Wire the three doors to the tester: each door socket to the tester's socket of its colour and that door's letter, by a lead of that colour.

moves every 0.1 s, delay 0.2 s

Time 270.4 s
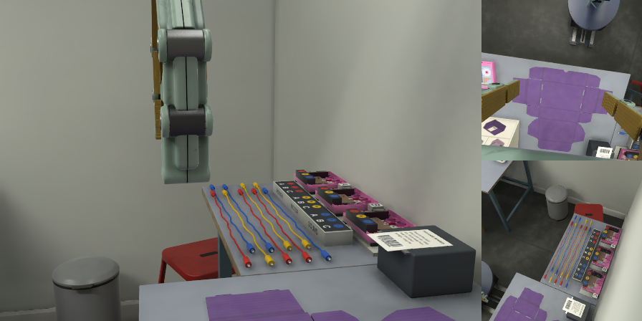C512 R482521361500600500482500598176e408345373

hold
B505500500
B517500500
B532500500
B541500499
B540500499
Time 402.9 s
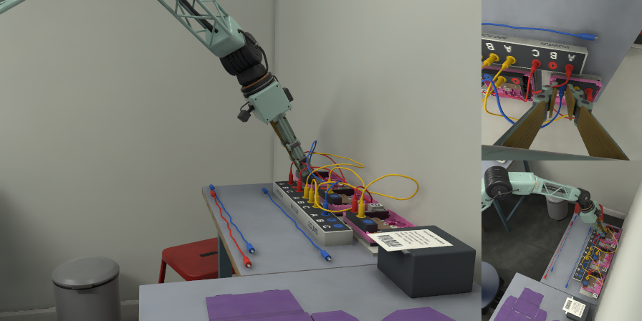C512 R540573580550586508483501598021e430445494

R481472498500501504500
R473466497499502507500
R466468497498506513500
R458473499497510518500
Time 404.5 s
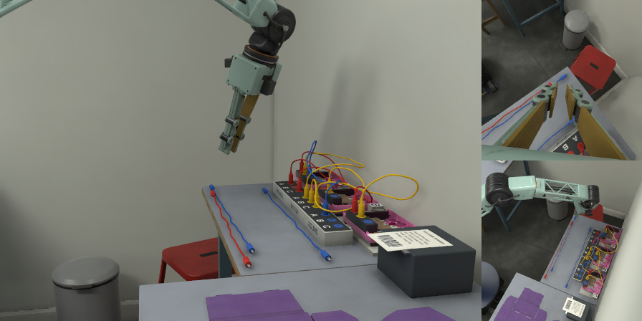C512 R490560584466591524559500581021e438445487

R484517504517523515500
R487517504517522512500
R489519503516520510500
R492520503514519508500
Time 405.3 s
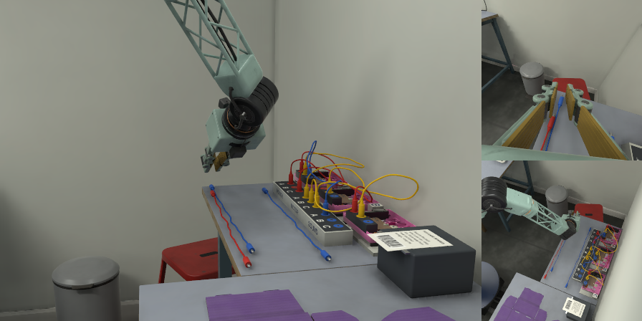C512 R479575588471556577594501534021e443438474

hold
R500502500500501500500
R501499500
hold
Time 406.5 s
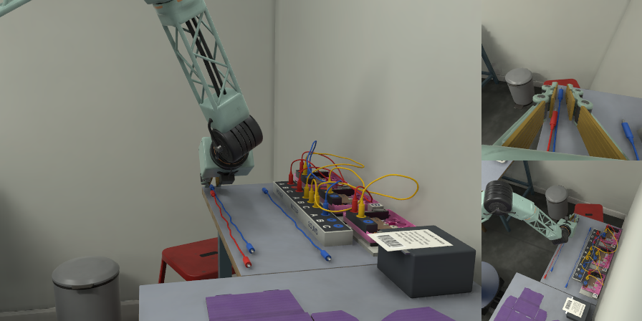C512 R480587589481550584598501522021e446444477

hold
R499500500499500499479
hold
R500500500500500500500
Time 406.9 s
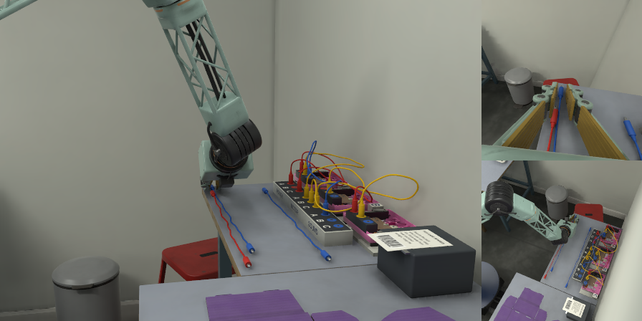C512 R480588589481550585598500521021e446446478

R501501500
hold
hold
hold
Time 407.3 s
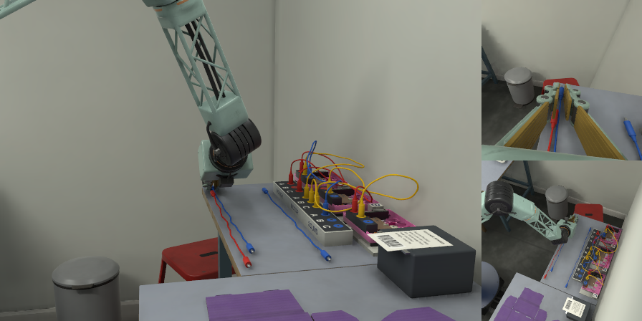C512 R479588589481550584598500521010e446445478

hold
R500497500
R500491499499500500500
R501481496496498499500
R501474493492495498500
R501470491488492497500
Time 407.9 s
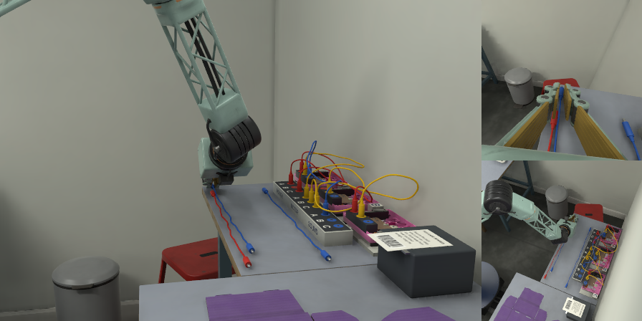C512 R479586589482551584598500521010e446444478

R500470491484490496500
R501471490483489494500
R501473490482489493500
R502474489482489492500
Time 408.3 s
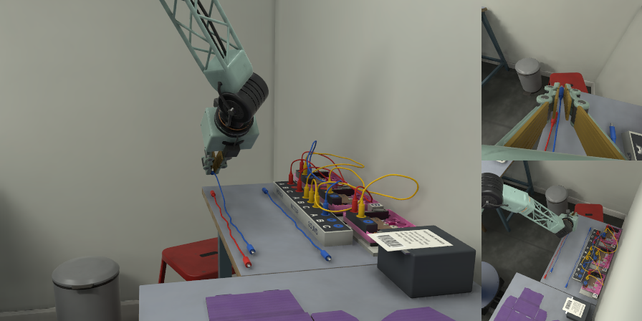C512 R479574585475565572595500532010e440433474

R502475488482488492500
R504476484481487490500
R508477479481485489500
R516480472481484488500
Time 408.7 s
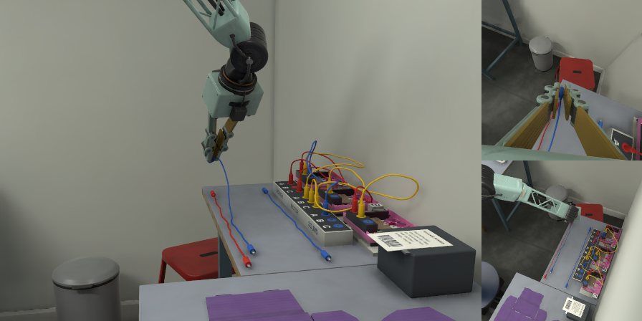C512 R480563580473582551588500547010e432425473

R525486465483483488500
R532492459485482488500
R535496454486481488500
R537498453487481488500
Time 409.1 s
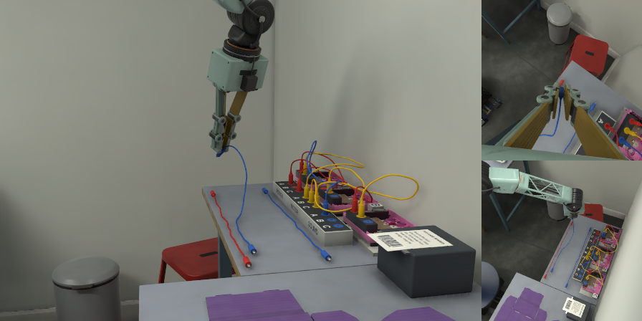C512 R487556568479595525575499566010e428423475

R537499452488482487500
R538499452489482486500
R537499451490482485500
R538498451491482484500
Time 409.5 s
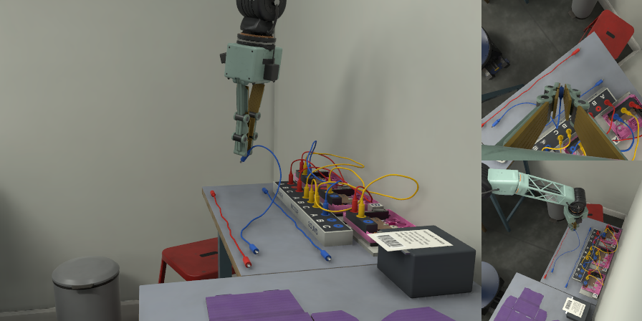C512 R502555549490599507555499583010e430422472

R537498450492482483500
R537498450493482483500
R537499449494482483500
R537501453496481483500
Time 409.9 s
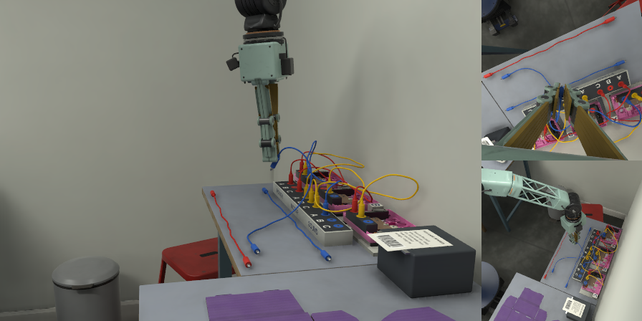C512 R517554529510599498532499595010e428416465

R537504458497479482500
R535511467498479481500
R530518476499480481500
R523526485500484485500
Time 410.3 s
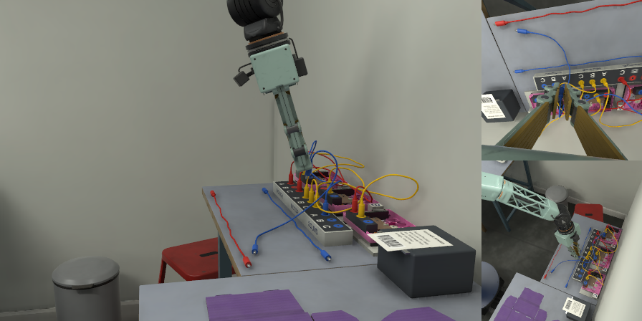C512 R532555510533594500504499600010e426408455

R516529491501489489500
R509526497501494494500
R503521500500497497500
R500512500
